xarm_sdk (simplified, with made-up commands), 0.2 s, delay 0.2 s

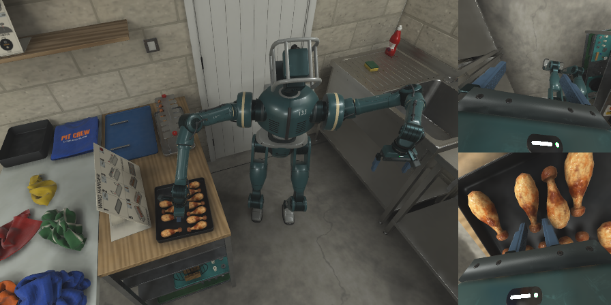R 502 -508 844, 5 -20 -98, -98 -22 0, 31. L 351 411 1099, 0 0 -100, 0 -100 0, 110. Base. Camera 1118 -125 1998, -67 -12 -73, -11 99 -6
right.set_servo_cartesian([501.7, -507.7, 843.7, -179.9, -12.0, -77.3])
right.set_gripper_position(240)
left.set_servo_cartesian([351.5, 410.7, 1098.6, 180.0, 0.0, 0.0])
left.set_gripper_position(850)
base.move(0.0, 0.0, 0.0)

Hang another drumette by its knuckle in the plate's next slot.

right.set_servo_cartesian([501.7, -507.8, 843.7, -179.9, -12.0, -77.8])
right.set_gripper_position(292)
base.move(0.2, 0.0, 0.0)
